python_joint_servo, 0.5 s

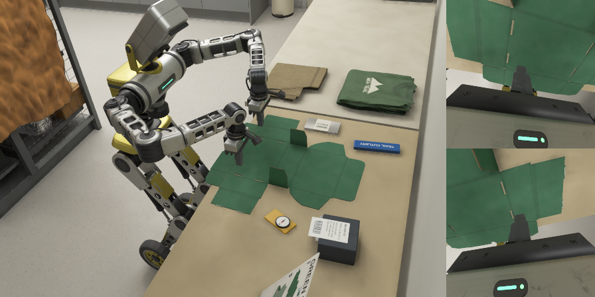R joints 98 35 -94 93 -84 90 -124, 475 -142 912, 1 0 -100, 3 -100 0, 0. L joints 99 29 -95 95 -82 89 -113, 455 96 912, 1 0 -100, 3 -100 0, 0. Torso joints 330. Base. Camera 1006 -1095 1889, -40 65 -64, 89 45 -10
right.servo_j([1.708, 0.603, -1.641, 1.619, -1.464, 1.573, -2.159])
right.gripper.move(0.000)
left.servo_j([1.728, 0.510, -1.658, 1.659, -1.440, 1.545, -1.970])
left.gripper.move(0.000)
torso.move(0.330)
base.move(0.000, 0.000, 0.000)

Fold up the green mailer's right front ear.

right.servo_j([1.683, 0.929, -1.695, 2.069, -1.527, 1.514, -2.036])
left.servo_j([1.643, 0.585, -1.715, 2.022, -1.559, 1.448, -1.680])
base.move(0.000, 0.000, -0.001)
